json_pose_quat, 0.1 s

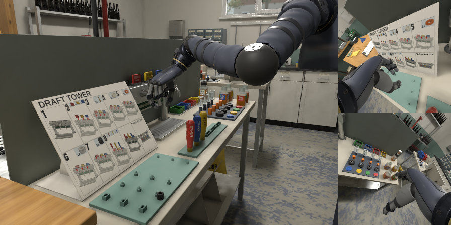R 420 -379 1226, 0 0 -100, 100 0 0, 96, tips 15 -12 123, 21 106 124, 4 106 125, -13 107 122, -28 104 102. L 387 519 1032, 1 0 -100, -40 -92 0, 27, tips 16 -26 124, 24 -68 125, 7 -67 126, -10 -40 66, -22 -39 60. Base. Camera -282 1060 1233, 73 -63 -26, -65 -76 0
{"right": {"position": [0.420, -0.379, 1.226], "rotation": [0.001, -0.707, -0.707, 0.000], "gripper": 0.096, "thumb": [0.015, -0.012, 0.123], "index": [0.021, 0.106, 0.124], "middle": [0.004, 0.106, 0.125], "ring": [-0.013, 0.107, 0.122], "little": [-0.028, 0.104, 0.102]}, "left": {"position": [0.387, 0.519, 1.032], "rotation": [0.000, -0.979, 0.203, -0.007], "gripper": 0.027, "thumb": [0.016, -0.026, 0.124], "index": [0.024, -0.068, 0.125], "middle": [0.007, -0.067, 0.126], "ring": [-0.010, -0.040, 0.066], "little": [-0.022, -0.039, 0.060]}, "base": [0.000, 0.000, 0.000]}

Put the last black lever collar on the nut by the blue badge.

{"right": {"position": [0.420, -0.380, 1.226], "rotation": [0.000, -0.707, -0.707, 0.000]}, "left": {"position": [0.346, 0.552, 1.005], "rotation": [0.004, -0.991, 0.137, -0.003], "thumb": [0.015, -0.026, 0.124], "ring": [-0.010, -0.040, 0.065], "little": [-0.021, -0.039, 0.060]}}
